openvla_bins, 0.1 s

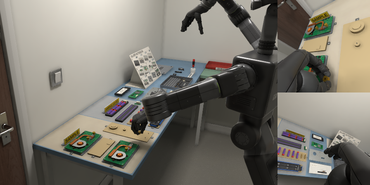R 280 -325 1306, -2 93 37, -70 -28 65, 96, tips 15 -12 123, 21 106 124, 4 106 125, -13 107 122, -28 104 102. L 4 203 1289, -2 92 38, 98 -6 19, 6, tips 15 -35 124, 24 -56 126, 7 -57 125, -10 -42 56, -22 -42 51. Base. Camera 725, 3 -93 -37

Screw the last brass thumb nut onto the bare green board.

128 128 128 128 128 128 255 128 128 128 128 128 128 128 128 128 128 128 128 128 128 128 123 131 122 129 98 116 0 128 128 128 128 128 128 128 128 128 128 128 128 128 128 128 128 128 128
